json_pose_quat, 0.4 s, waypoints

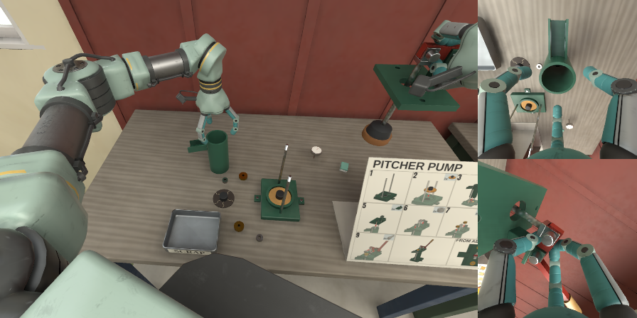R 607 -92 517, 92 32 -24, 22 9 97, 13, tips 0 -33 148, 3 -2 143, -7 -2 143. L 572 348 180, 0 -1 -100, 61 79 -1, 91, tips 0 54 147, 46 -27 147, -47 -27 147. Base. Head 26 48. Camera 101 36 672, 60 29 -75, 44 -90 0
{"right": {"position": [0.607, -0.092, 0.517], "rotation": [0.360, 0.452, 0.643, 0.503], "gripper": 0.013, "thumb": [0.000, -0.033, 0.148], "index": [0.003, -0.002, 0.143], "middle": [-0.007, -0.002, 0.143]}, "left": {"position": [0.572, 0.348, 0.180], "rotation": [0.002, 0.325, 0.946, -0.003], "gripper": 0.091, "thumb": [0.000, 0.054, 0.147], "index": [0.046, -0.027, 0.147], "middle": [-0.047, -0.027, 0.147]}, "base": [0.000, 0.000, 0.000], "head": [0.454, 0.837]}

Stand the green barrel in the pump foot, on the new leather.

{"right": {"position": [0.606, -0.094, 0.521], "rotation": [0.361, 0.452, 0.642, 0.503], "gripper": 0.026, "thumb": [0.000, 0.005, 0.128], "index": [-0.027, -0.015, 0.113], "middle": [0.023, -0.013, 0.116]}, "left": {"position": [0.572, 0.348, 0.181], "rotation": [0.002, 0.325, 0.946, -0.002], "middle": [-0.046, -0.027, 0.147]}}
